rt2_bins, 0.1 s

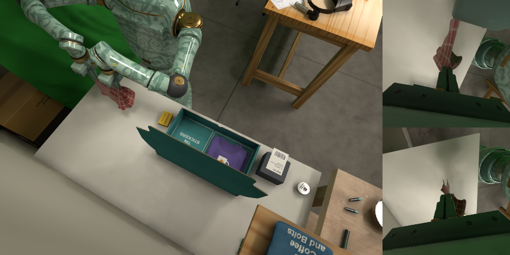R 448 -66 1018, 0 5 -100, -100 -4 0, 2. L 441 54 1020, 0 -5 -100, -100 -6 1, 2. Base. Camera 792 599 1864, -36 -17 -92, -46 89 2

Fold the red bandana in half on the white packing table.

0 127 128 128 128 127 125 255 129 128 128 128 129 125 244 128 128 128
